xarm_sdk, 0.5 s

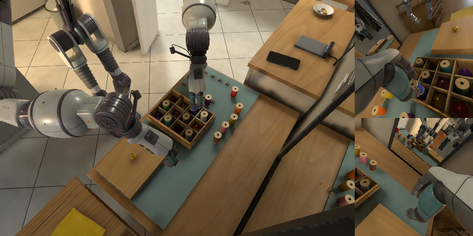R 796 -295 182, -1 0 -100, 98 17 -1, 42, tips 21 27 153, 30 89 154, 6 89 154. L 732 -2 125, 1 -5 -100, -70 71 -4, 24, tips 21 -36 153, 30 -80 155, 6 -80 156. Camera 1025 -485 899, -32 41 -85, 79 61 -1
right.set_servo_cartesian([796.5, -294.6, 181.6, -179.3, -0.2, 100.0])
right.set_gripper_position(300)
right.move_thumb(21.4, 26.8, 153.3)
right.move_index(29.7, 88.9, 154.4)
right.move_middle(6.0, 89.5, 154.4)
left.set_servo_cartesian([731.5, -1.7, 125.0, -177.5, -1.7, -135.2])
left.set_gripper_position(170)
left.move_thumb(21.1, -35.9, 153.5)
left.move_index(29.6, -80.2, 155.1)
left.move_middle(5.6, -79.8, 155.6)

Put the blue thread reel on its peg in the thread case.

right.set_servo_cartesian([796.7, -294.7, 182.2, -179.3, -0.2, 100.0])
right.set_gripper_position(302)
right.move_thumb(21.6, 27.2, 153.2)
right.move_index(29.7, 89.0, 154.4)
right.move_middle(6.0, 89.7, 154.4)
left.set_servo_cartesian([732.2, -2.2, 116.3, -177.4, -1.7, -135.2])
left.set_gripper_position(64)
left.move_thumb(20.6, -42.1, 152.2)
left.move_index(29.9, -80.2, 154.4)
left.move_middle(5.9, -74.5, 153.6)
